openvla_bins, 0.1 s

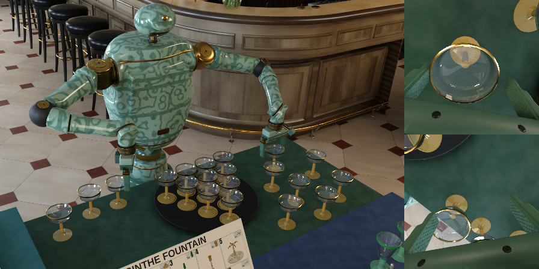R -280 169 1724, -3 88 47, 6 47 -88, 110. L 319 74 2067, -4 87 49, -82 26 -52, 110. Base. Camera 1136, 3 -88 -47

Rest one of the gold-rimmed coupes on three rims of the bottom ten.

128 128 128 128 128 128 255 128 121 124 128 128 128 255 128 128 128
